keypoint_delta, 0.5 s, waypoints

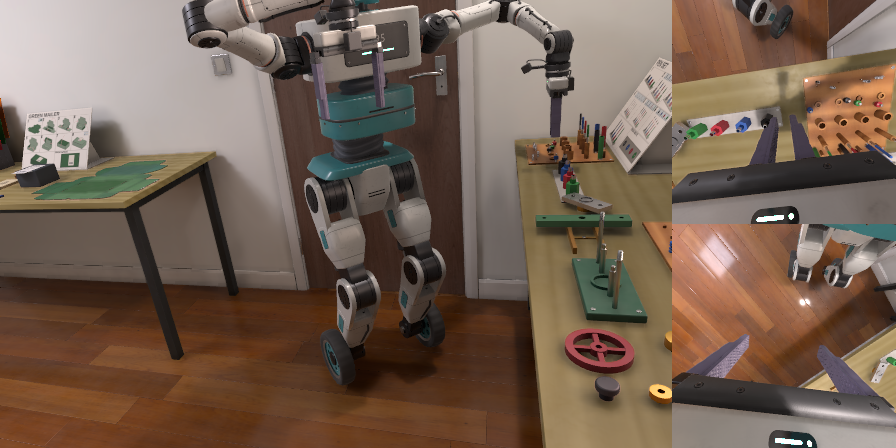R 14 188 1109, 0 100 0, 91 0 42, 128. L 620 402 1476, 1 100 0, 30 0 96, 22. Base. Camera 1264, -5 39 92, 99 13 0

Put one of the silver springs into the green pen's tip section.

R500500500 L483554595498501501498501501 B500500500
